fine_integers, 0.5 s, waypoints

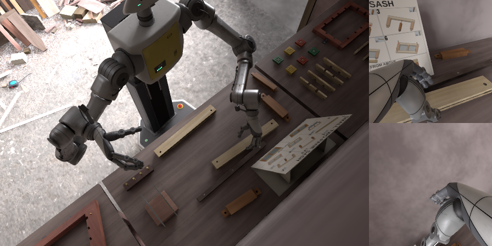R 435 -414 571, 66 73 -19, 73 -68 -4, 104, tips 9 -10 133, 25 112 135, 7 113 135, -11 113 131. L 596 24 60, -12 -49 -87, -97 24 0, 59, tips 12 -13 134, 25 -89 136, 6 -88 135, -11 -89 131. Base. Camera 825 -525 1388, -36 29 -89, 74 67 -8
43524,-41431,57119,-19161,-8001,-15558,10370,876,-994,13308,2490,11222,13493,653,11266,13535,-1139,11305,13135,59640,2375,6017,16610,-21208,4470,5875,1248,-1338,13403,2452,-8851,13565,624,-8814,13534,-1110,-8945,13123,0,0,0

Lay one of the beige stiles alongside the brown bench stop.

43502,-41355,57101,-19161,-8013,-15563,10370,877,-993,13308,2491,11222,13493,655,11266,13535,-1140,11305,13136,59640,2375,2817,16620,-21203,4481,5895,1254,-1287,13417,2456,-8899,13563,625,-8821,13531,-1114,-8883,13121,0,0,0
